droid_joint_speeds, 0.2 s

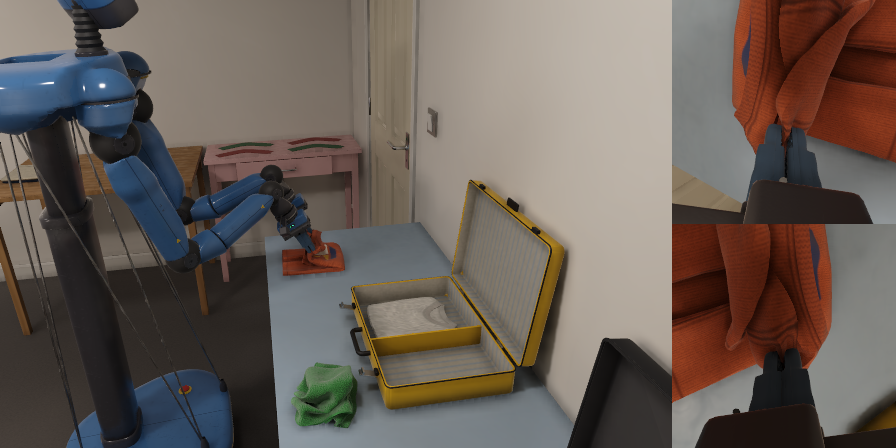R joints -28 13 102 -13 -89 -57, 559 -20 86, 48 0 -88, 87 -13 48, 4. L joints -11 10 106 3 -88 -88, 575 108 87, 45 -14 -88, -87 13 -47, 6. Torso joints 646. Base. Camera 297 -1536 831, 21 89 -40, 97 -24 -4

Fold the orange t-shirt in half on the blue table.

[-0.09, -0.16, 0.10, -0.18, 0.25, 0.08, 1.00, -0.01, -0.21, 0.15, 0.00, 0.35, -0.01, 0.95, 0.000, 0.000, 0.000, 0.00]
